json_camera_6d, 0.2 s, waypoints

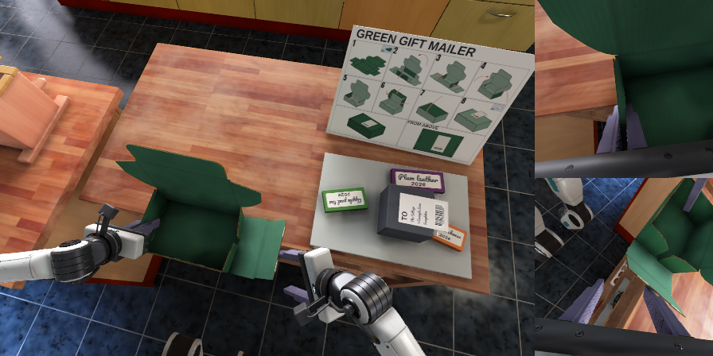R 44 225 678, -43 14 89, -24 -97 4, 76. L -314 122 775, 16 -12 98, 97 20 -14, 9. Base. Camera 1614, -5 -38 -92
{"right": {"position": [0.044, 0.225, 0.678], "rotation": [-0.871, 0.195, -0.451, -0.239, -0.970, 0.041], "gripper": 0.076}, "left": {"position": [-0.314, 0.122, 0.775], "rotation": [0.180, -0.973, -0.146, 0.970, 0.200, -0.137], "gripper": 0.009}, "base": [0.000, 0.000, 0.000]}

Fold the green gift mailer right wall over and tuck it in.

{"right": {"position": [0.019, 0.208, 0.664], "rotation": [-0.839, 0.334, -0.429, -0.351, -0.935, -0.041], "gripper": 0.070}, "left": {"position": [-0.313, 0.122, 0.774], "rotation": [0.175, -0.974, -0.146, 0.971, 0.196, -0.141], "gripper": 0.006}, "base": [0.000, 0.000, 0.000]}
